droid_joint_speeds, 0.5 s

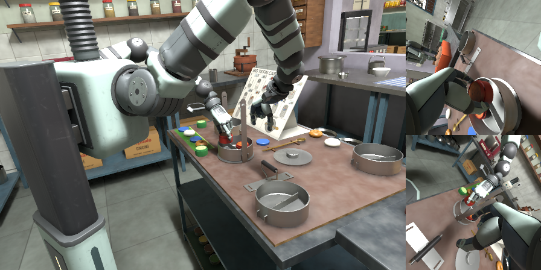R joints 164 43 -16 116 -5 -37 -96, 408 -307 977, 1 1 -100, 37 93 1, 38, tips 12 4 104, 13 73 105, 6 36 62, -8 34 55. L joints 108 -1 50 82 9 -25 -106, 464 -129 885, 20 -9 -97, 42 91 0, 32, tips 13 -8 105, 13 -68 105, 5 -38 53, -8 -36 47. Torso joints 720. Base. Camera -303 -647 1268, 72 59 -37, 60 -79 -9

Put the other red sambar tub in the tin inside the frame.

[0.00, 0.00, 0.00, 0.00, 0.00, 0.00, 0.00, 0.53, 0.000, 0.000, 0.000, 0.000, 0.000, 0.000, 0.000, 0.000, 0.000, 0.000, 0.000, 0.000, -0.06, -0.04, -0.03, -0.11, -0.02, -0.06, -0.03, 0.79, 0.000, 0.000, 0.000, 0.000, 0.000, 0.000, 0.000, 0.000, 0.000, 0.000, 0.000, 0.000, 0.000, 0.000, 0.000, 0.000]
